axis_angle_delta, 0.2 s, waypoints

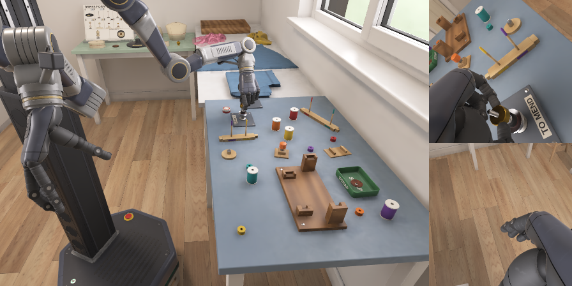R 347 -274 255, 52 20 -83, -15 -94 -32, 96, tips 15 -12 123, 21 106 124, 4 106 125, -13 107 122, -28 104 102. L 415 455 56, 0 0 -100, -48 88 0, 11, tips 18 -29 106, 18 -65 107, 7 -45 63, -10 -42 56, -22 -42 50. Base. Camera 713 -522 591, -33 75 -57, 92 40 -1

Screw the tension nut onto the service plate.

right position: 0.0 0.0 0.0
left position: 0.1 -0.1 0.0; rotation: 0.00 0.00 -1.00 21.5; gripper: 0.0; thumb: 0.0 -1.1 -0.5; index: 0.2 1.1 -0.5; middle: 0.0 0.0 0.0; ring: 0.0 0.0 0.0; little: 0.0 0.0 0.0
base: 0.0 0.0 0.0
